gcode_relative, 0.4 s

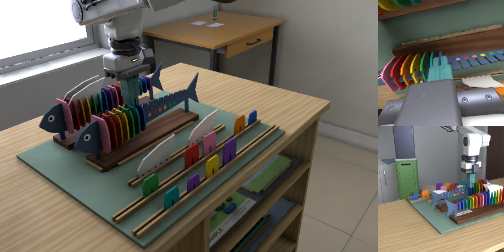R 765 375 914, 0 -1 -100, 37 -93 1, 3. Camera 25 604 1259, 78 -40 -48, -47 -88 -2

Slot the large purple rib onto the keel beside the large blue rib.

G91 G1 X-0.1 Y-0.2 Z0.5 A0.0 B0.0 C0.0 S17.9
